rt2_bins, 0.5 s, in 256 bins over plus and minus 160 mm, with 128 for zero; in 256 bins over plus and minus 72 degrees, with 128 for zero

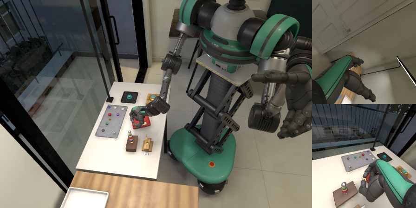R 533 -90 94, 42 -3 -91, -8 -100 0, 1, tips 18 34 107, 19 56 108, 7 44 69, -10 41 61, -21 40 55. L 476 416 612, 95 -30 6, -30 -90 31, 96, tips 15 12 123, 21 -106 124, 4 -106 125, -13 -107 122, -28 -104 102. Camera 821 504 912, -41 -56 -72, -78 62 -4

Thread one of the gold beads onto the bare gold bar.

0 115 194 151 128 129 138 255 128 128 128 128 128 128 128 128 128 128 128 128 128 128 128 128 128 128 128 128 128 0 128 128 128 128 128 128 128 128 128 128 128 128 128 128 128
